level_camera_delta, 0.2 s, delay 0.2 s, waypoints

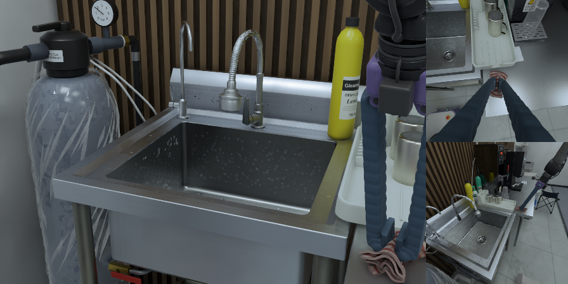R 271 387 600, 19 94 29, 82 1 -57, 7. Camera 658, 0 36 93, 100 0 0

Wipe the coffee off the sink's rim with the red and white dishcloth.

R500500500500500500540
